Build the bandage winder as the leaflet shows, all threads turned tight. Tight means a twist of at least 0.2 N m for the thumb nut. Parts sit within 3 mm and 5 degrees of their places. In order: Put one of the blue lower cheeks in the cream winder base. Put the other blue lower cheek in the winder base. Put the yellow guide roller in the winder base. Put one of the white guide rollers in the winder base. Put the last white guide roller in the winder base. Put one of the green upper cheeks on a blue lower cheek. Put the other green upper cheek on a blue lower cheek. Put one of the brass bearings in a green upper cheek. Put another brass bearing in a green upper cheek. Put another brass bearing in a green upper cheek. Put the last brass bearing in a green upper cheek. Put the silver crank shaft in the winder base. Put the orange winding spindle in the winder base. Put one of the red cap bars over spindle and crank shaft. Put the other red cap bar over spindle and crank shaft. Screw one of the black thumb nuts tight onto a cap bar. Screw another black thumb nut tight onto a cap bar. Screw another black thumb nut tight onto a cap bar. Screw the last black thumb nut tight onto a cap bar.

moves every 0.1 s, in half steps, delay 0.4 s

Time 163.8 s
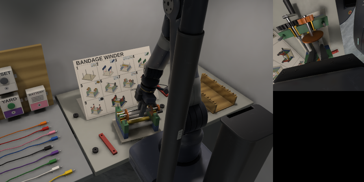C536 R512686463480598493537500407015e537552436

R502528501
R503524499
R503512499
hold
hold
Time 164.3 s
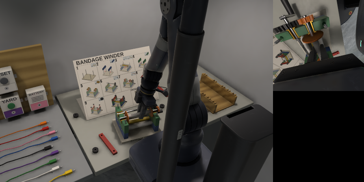C536 R512690463481598493537500407015e535553440

R501502498500500500511
hold
hold
R502498501
hold
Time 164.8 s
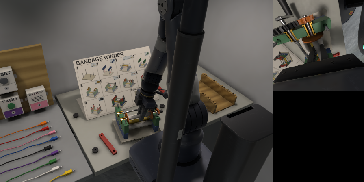C536 R512692463481598493537500407021e534555444

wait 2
R500480500
R501458503
R508434512502506501500
R516422529501516498516
R532436559502534496500
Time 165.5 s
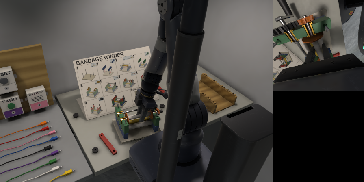C536 R512692463481598493537500407026e535554442

R547466585500548494500
R556490600499556491500
R557504600499558491500
R557512600499558491500
R559514601499558491500
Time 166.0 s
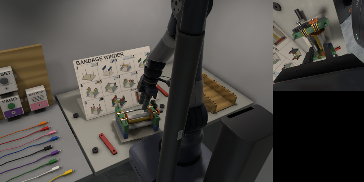C536 R515676470481598497524501403039e543549428

R559516601498558490500
R559516601498558490500
R558518598497558492500
R557520596496558494500
R554536592496554494500
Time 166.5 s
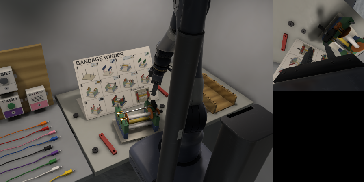C536 R532676499490599504466500406042e545554446

R547552583496548494500
R537572561496538494500
R524584541499526497500
R513574521500514500500
R504552506
